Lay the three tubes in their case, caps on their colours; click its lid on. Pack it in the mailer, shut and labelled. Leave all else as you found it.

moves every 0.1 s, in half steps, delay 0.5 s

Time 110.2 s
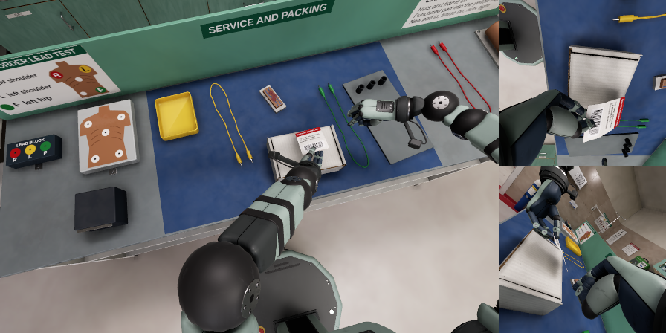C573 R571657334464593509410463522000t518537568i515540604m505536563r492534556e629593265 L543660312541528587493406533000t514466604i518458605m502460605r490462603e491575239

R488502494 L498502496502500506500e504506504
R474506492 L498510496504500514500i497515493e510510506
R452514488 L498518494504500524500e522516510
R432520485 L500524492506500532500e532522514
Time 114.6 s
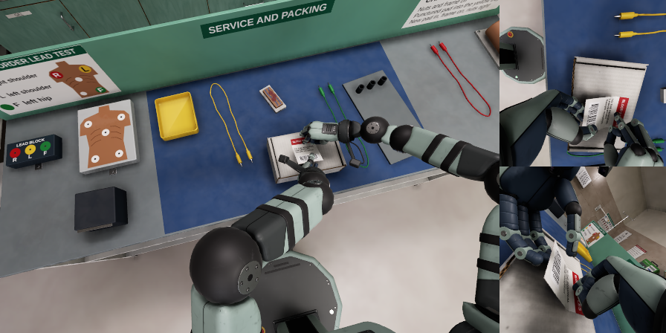C573 R540675327463593509410462521000t518537568i515538604m505536563r492534556e612600273 L543669309534539585513408537018t513475604i517445606m504446605r490446602e492582243

hold
hold
Ri499500500
Ri499501500
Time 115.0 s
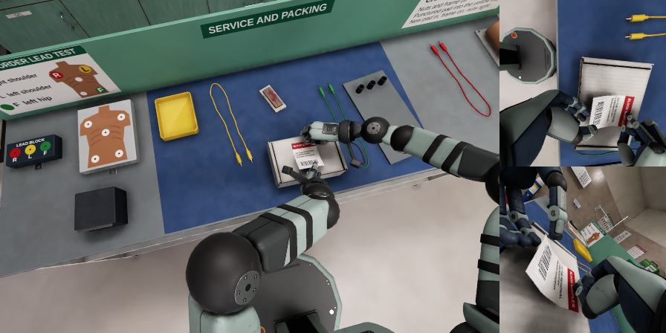C573 R541675327463593509410462521000t518537568i515538604m505536563r492534556e613600273 L544668301534539585514408537016t513475604i518447605m504446605r490446602e491580242

hold
L498498498
Ri499501501 L498498496
L500498484
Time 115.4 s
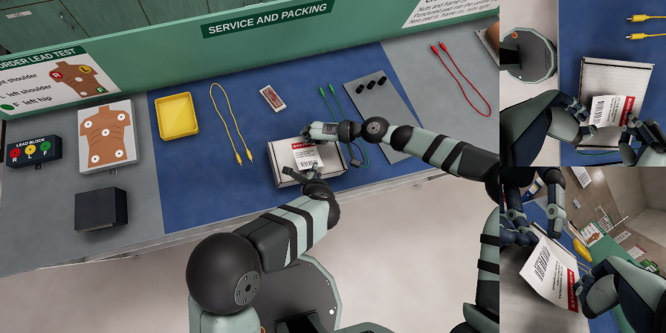C573 R541675327463593509410462521000t518537568i515539604m505536563r492534556e612600273 L544668301534539585514408537017t513475604i517447605m504446605r490446602e491580242

R500504498 L498492470t500502500i500498500m499498500r500498500
R500490496 L480472456t500506500i500494500m499494500r500494500
R500478492i499502501 L456454450500500498500t500509500i500491500m500491500r500491500
R496482482500500500500 L428452463500500494500t500510500i500489500m500490500r500490500
R496498472 L406462481500500490500t500511500i500489500m500489500r500489500
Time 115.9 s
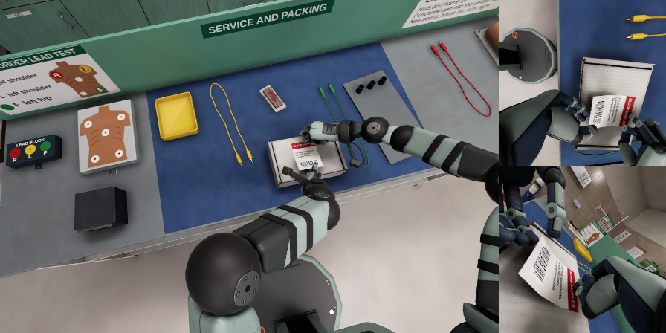C573 R541675327463593509410462521000t518537568i515539604m505536563r492534556e612600273 L544668301534539585514408537017t513475604i517447605m504446605r490446602e491580242

R496512478 L396474499500500486500t500511500i500489500m500489500r500489500
R498518488 L392482511500498486500t500510500i500490500m500490500r500490500
R504516482i500501500 L390486515500498486500t500507500
R508506466 L392486515502500486500
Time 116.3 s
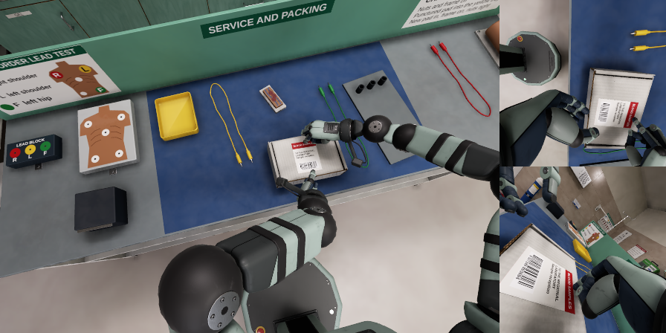C573 R541673326464593509410463521000t518537568i514540605m505536563r492534556e613598273 L538661292535539585513408537030t512482604i517439605m503439605r490439602e486574238

R512502444 L398484511502500486500
R511502432 L404486511502498488500
R503502432 L430490509500498490500
R494502444i500501500 L456492506500500494500
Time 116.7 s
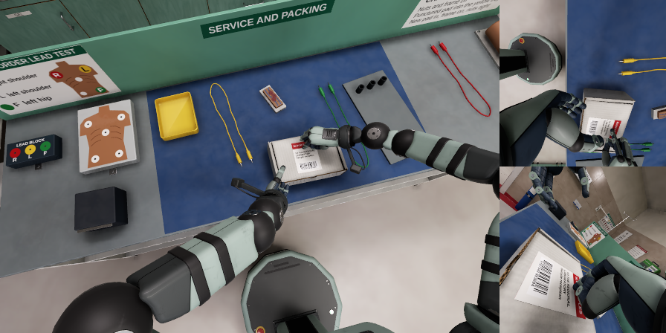C573 R540675323464593509410462521000t518537568i514540604m505536563r492534556e613597273 L516656293537536586504407537056t512495604i517426606m503426605r489426603e462572228

R478502480 L480496502
R470500516
R488500538i499504501
R516500544
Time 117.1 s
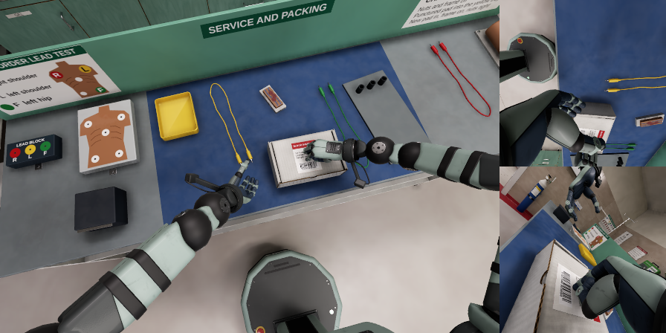C573 R542676311464593509410463521000t518537568i515539604m505536563r492534556e617593270 L495653296540531586494407536060t512497604i517424606m503424605r489424603e443577216

R544500532e526518498
R560500510i500502501
R552500478i500502501
R532498452i499503501
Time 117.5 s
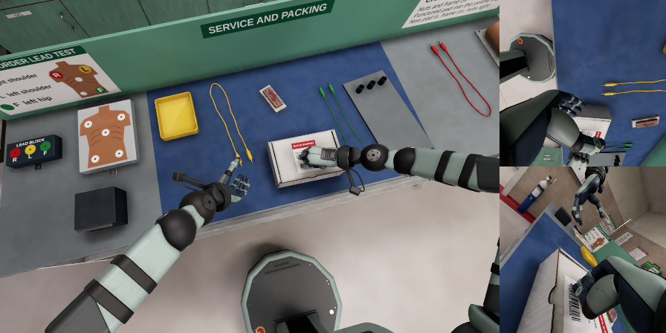C573 R538676309464593509410463521000t518537568i515538604m505536563r492534556e615592270 L491652297541531586493407537060t512497604i517424606m503424605r489424603e440579213

R516476454i499501500
R514450476
R538444500i500498499
R568452515
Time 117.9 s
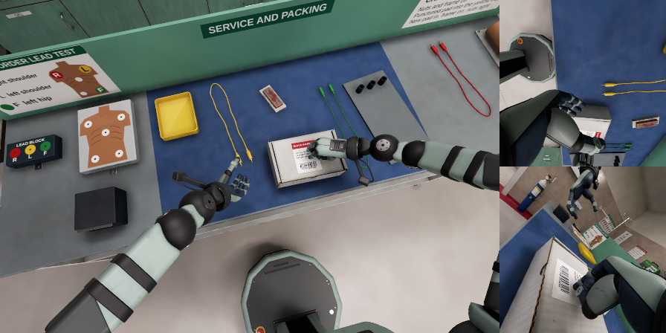C573 R546676314464593509410463521000t518537568i515541605m505536563r492534556e619594270 L491652297541531586493407537060t512497604i517424606m503424605r489424603e440579213

R592458527
R604458531
R608458533
R606458531
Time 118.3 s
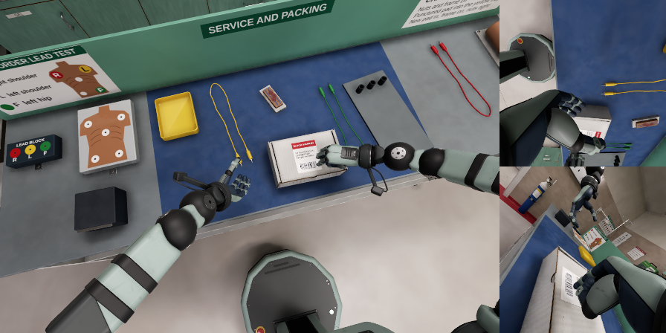C573 R551669307464593509410463521000t518537568i514542605m505536563r492534556e625588265 L491652297541531586493407537060t512497604i517424606m503424605r489424603e440579213

R600460529
R594464527
R572472521
R546482514
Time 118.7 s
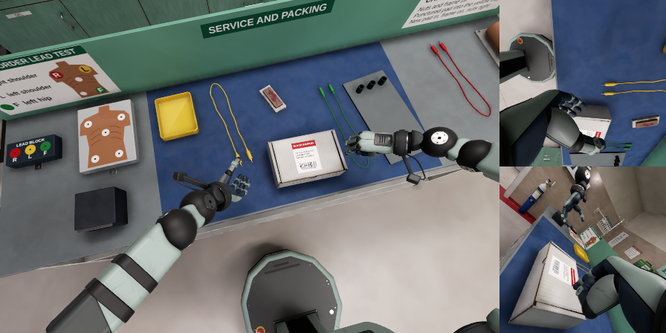C573 R571660313464593509410463521000t518537568i514541604m505536563r492534556e635584257 L491652297541531586493407537060t512497604i517424606m503424605r489424603e440579213

R520490506
hold
R498498496
hold
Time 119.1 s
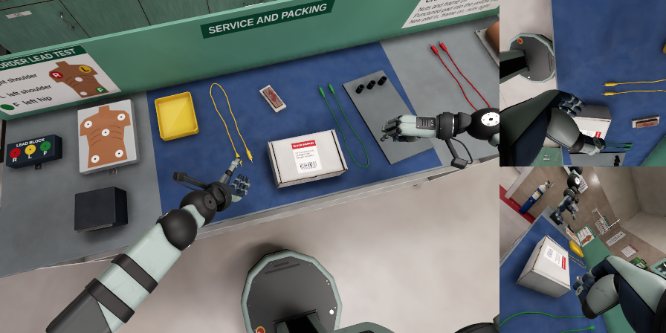C573 R592652320464593509410463521000t518537568i514541604m505536563r492534556e643586252 L491652297541531586493407537060t512497604i517424606m503424605r489424603e440579213

hold
hold
hold
hold
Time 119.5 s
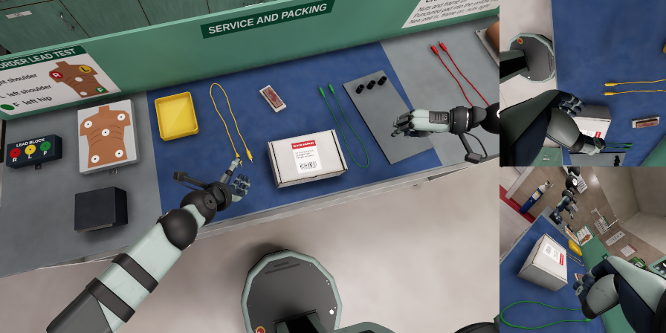C573 R596651322464593509410463521000t518537568i514541604m505536563r492534556e645588251 L491652297541531586493407537060t512497604i517424606m503424605r489424603e440579213

hold
hold
hold
hold
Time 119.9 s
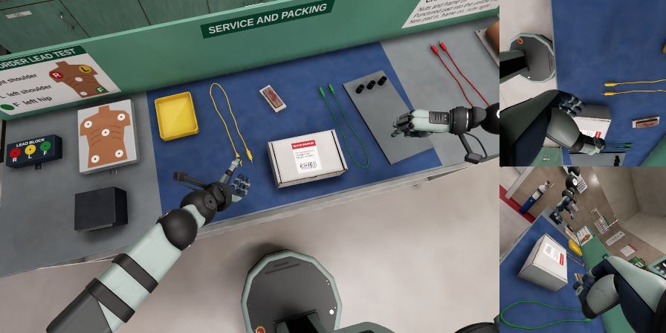C573 R597651322464593509410463521000t518537568i514541604m505536563r492534556e645588251 L491652297541531586493407537060t512497604i517424606m503424605r489424603e440579213

hold
hold
hold
hold
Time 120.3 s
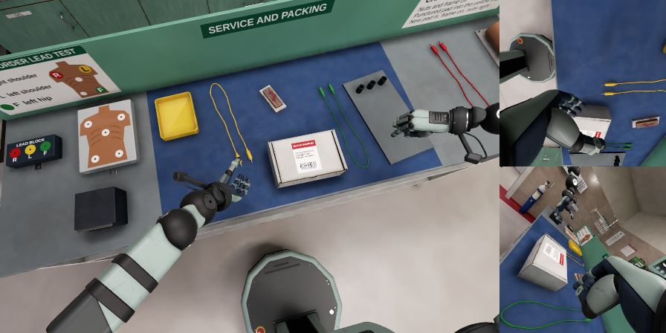C573 R596651322464593509410463521000t518537568i514541604m505536563r492534556e645588251 L491652297541531586493407537060t512497604i517424606m503424605r489424603e440579213

done
